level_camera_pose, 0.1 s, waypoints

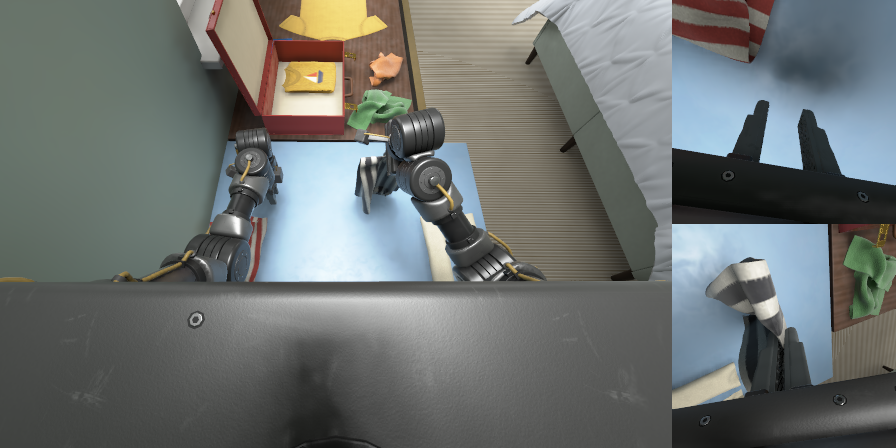R 129 556 427, -4 89 44, -7 -45 89, 4. L -194 746 427, 3 99 -13, 2 13 99, 30. Base. Head 0 66. Camera 1618, 0 91 41, 100 0 0
R532639357496589544493455589004 L452687357503599487502513599030 B500500500 E500500

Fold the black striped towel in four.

R533639358496589545501455590005 E496500
